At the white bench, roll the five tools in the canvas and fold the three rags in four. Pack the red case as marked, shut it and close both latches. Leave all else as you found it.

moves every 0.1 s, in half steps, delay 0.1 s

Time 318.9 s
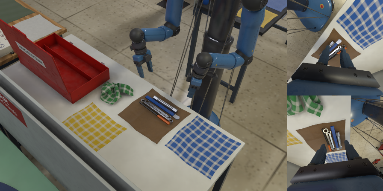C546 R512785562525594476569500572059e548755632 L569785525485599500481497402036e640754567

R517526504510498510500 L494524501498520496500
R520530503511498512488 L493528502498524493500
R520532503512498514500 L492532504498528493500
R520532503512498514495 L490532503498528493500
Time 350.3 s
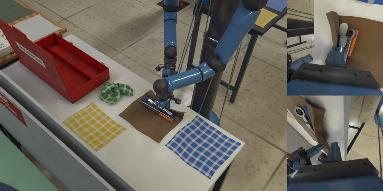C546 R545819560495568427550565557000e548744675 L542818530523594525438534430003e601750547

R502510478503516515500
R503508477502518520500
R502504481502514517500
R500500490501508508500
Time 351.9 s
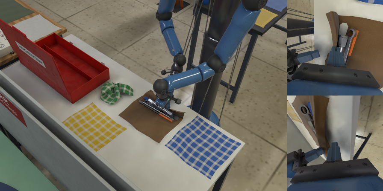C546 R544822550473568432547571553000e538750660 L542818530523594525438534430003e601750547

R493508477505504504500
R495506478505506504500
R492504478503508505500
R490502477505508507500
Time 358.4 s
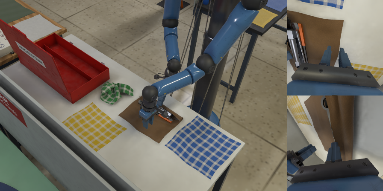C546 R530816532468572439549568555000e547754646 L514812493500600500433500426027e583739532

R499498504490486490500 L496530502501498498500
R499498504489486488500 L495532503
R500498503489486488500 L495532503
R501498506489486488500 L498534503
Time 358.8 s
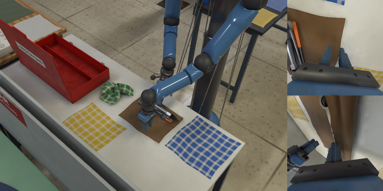C546 R530816533480570431549568555000e549753650 L513818493500600500434501425027e579737531

R501498506489486488500 L496530502
R500496503492488491500 L498524503
R500498503495492493500 L498518503
R500498503497496498500
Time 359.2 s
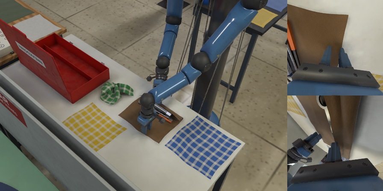C546 R530815534493565425549568554000e553752652 L512825494500600500434500425027e576734529

R500500500498498499500 L500502500
hold
hold
hold
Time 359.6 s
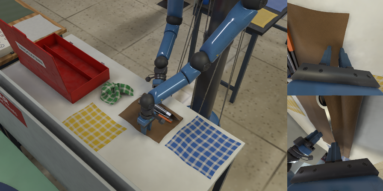C546 R530815534496564423549568554000e553752652 L512826494500600500434500425027e575733529

L500502500
hold
L500502500500500500497
L500504500500500500495
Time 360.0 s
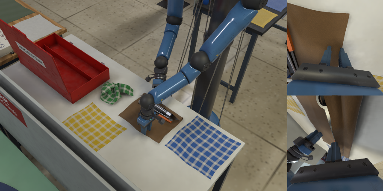C546 R530815534496564424549568554000e553752652 L512827494500600500434500425027e575732529

L502504501500500500493
L503504502500500500490
L505504504
L505506504501500498495
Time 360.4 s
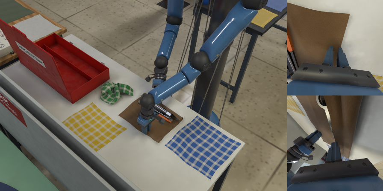C546 R530815534496564424549568554000e553752652 L512827494500600500434500425017e575733529

L506506505
L506504505501500498496
L506506505
L505506504500500500497
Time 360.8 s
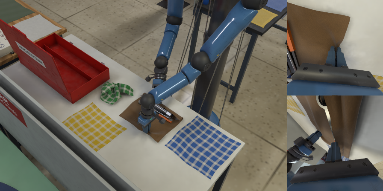C546 R530815534496564423549568554000e553752652 L513827495500600500434500425008e576733530

L506506505
hold
L505506504
L506506505
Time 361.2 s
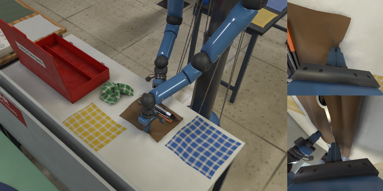C546 R530815534496564424549568554000e553752652 L513827495500600500434500425005e577735530

L505506504501500498490
hold
hold
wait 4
L503492502
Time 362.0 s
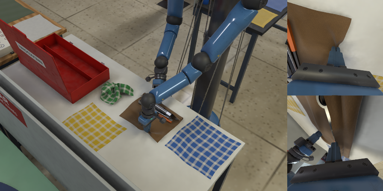C546 R530815534496564424549568554000e553752652 L513827496500600500434500425002e577735531

L508482506500502500500
L511472509
L511464512
L513460513
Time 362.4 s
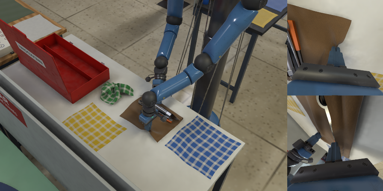C546 R529815534496564424549568554000e553752652 L515823497500600500433500426002e581739533

L515462517
L515466517
L515466517
L518468519
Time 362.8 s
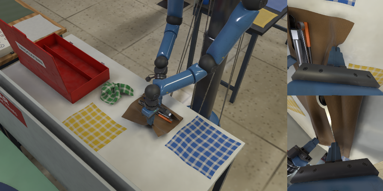C546 R530815534496564424549568554000e553752652 L518814500500600500433500426002e588743537

L520470523
L521472525
L524474524
L524474524
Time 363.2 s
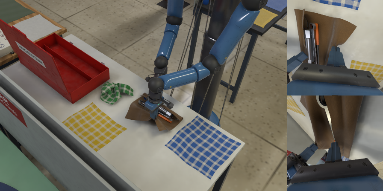C546 R530815534496564424549568554000e553752652 L522808505500600500433500426002e593747541

L523476526
L524482527
L528488530
L528492532
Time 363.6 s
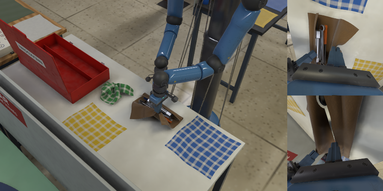C546 R530815534496564424549568554000e553752652 L527802511500600500433500426002e599750545

L528492532
L528494530
L528498530
L528502532
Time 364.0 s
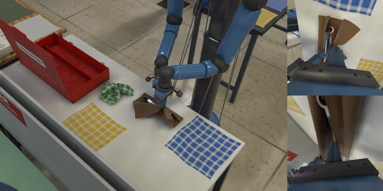C546 R530815534496564424549568554000e553752652 L534801518500600500433500426002e606752549

L528506532
L524512527
L523516523
L518514519
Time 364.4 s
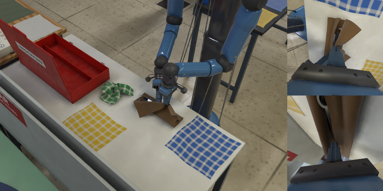C546 R530815534496564424549568554000e553752652 L540802524500600500433500426002e613754553

L513510513
L508506506
hold
L500500500
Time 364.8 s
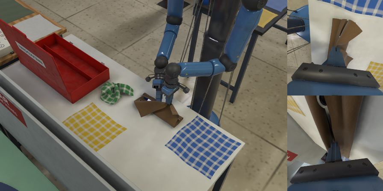C546 R530815534496564424549568554000e553752652 L543805527500600500433500426002e617754555

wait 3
R502498501 L502500501
R504498508 L503506505
R508500516 L508514509
R511500522 L512520514
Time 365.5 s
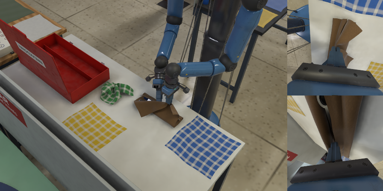C546 R530815535496564424549568554000e554752653 L543805528500600500433500426002e618755555

R513498526 L515524517
R513498531 L513524516496502502500
R509500533 L510520510495502503500
R508500535 L507518508495500506500
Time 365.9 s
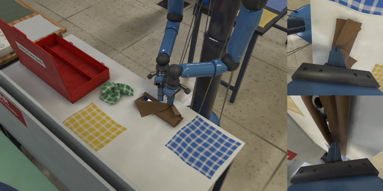C546 R533815540496564424549568554000e555751658 L546810531500600499433499426002e622755556

R508498535 L505518507495500506500
R508498535 L505518507493500505500
R505498535 L506516505492500507500
R498496534504500498500 L505516504493500505500
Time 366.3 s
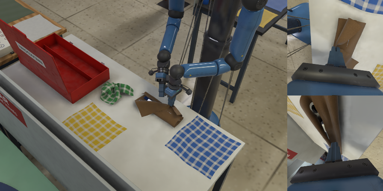C546 R534815548496564424549568554000e557748665 L547815533495600495433493426002e626755558

R492490532508500496500 L502514501496500505500
R488490531511502493500 L500512500496500505500
R486488530511502493500 L500512500495500503500
R488488531511502493500 L500512500495500503500
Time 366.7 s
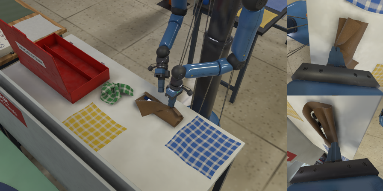C546 R533813556497568427551564558000e562746668 L547818533491599491433487427002e629755559

R488488531509502495500 L500512500496500505500
R489490530509502495500 L502512501496500505500
R490492528509502495500 L502510501495500503500
R491492521508500496500 L500508500
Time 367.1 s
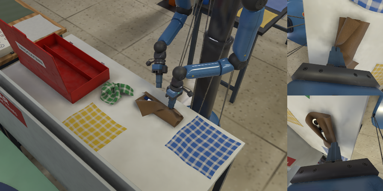C546 R530811563499574432555557561000e569744668 L547821533488599487434483427002e631755559

R493494515505500497500 L501506498499500502500
R495496509
L500500500499500502500
hold
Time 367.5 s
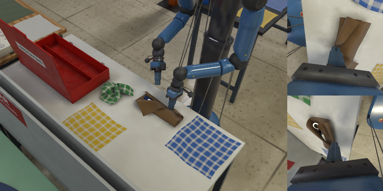C546 R529809566501576435557553563000e574743667 L547822533487598486434481427002e632755559

hold
hold
hold
hold
R491496493508502499510
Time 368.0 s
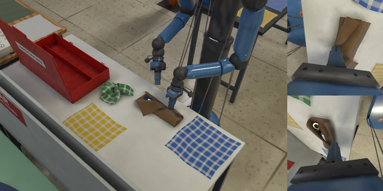C546 R529809567501576435557553563000e574743667 L547822533487598485434480428002e632755560

R480492487517504498509
R472490480522504497500
R465488477527506496514
R463486476529508495500
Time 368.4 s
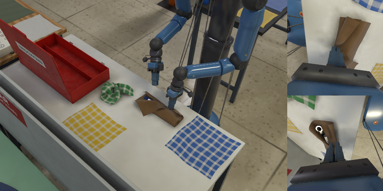C546 R524808563501584446559543568008e568747662 L547822533487598485434480428002e632755559

R465484477528506497511
R463484478528506497500
R465486477528506497506
R464490468525504497500
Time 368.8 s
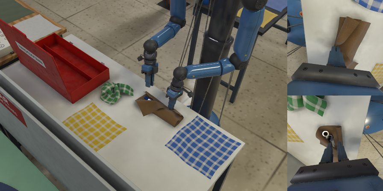C546 R515804558501594466564526572024e558753648 L547822533487598485434480428002e632755559

R461494459525502497506
R461496453522502497500
R460498450520502498506
R463500453520502498500
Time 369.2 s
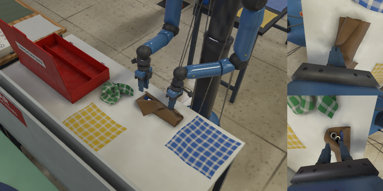C546 R507803549503599483566511574036e547755630 L547822533487598485434480428002e632755559

R467498458518500499503
R473498466513500500500
R480498474510500500500
R488498486506500499500
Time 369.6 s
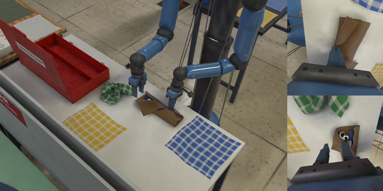C546 R500803540503600496567501575040e538753613 L547822533487598485434480428002e632755559

hold
hold
hold
hold
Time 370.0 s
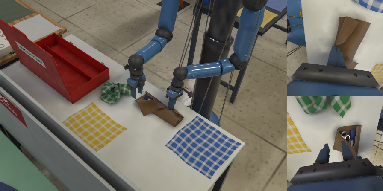C546 R499803539504600497567500575040e536752610 L547822533487598485434480428002e632755559

R506510492502500501497
R515520484502500501492
R523528475500500503500
R527532470502500504494
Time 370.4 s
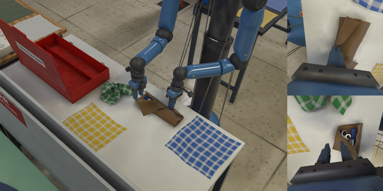C546 R501806537503600498567499574032e536752609 L547822533487598485434480428002e632755560

R528532468
R528534468500500503496
R525538472500500503500
R523540477502500501500
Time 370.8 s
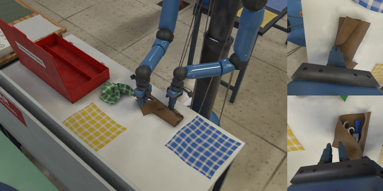C546 R507814529500600499567500575023e537751605 L547822533487598485434480428002e632755559

R517542485
R512542492
R509536495
R508526496
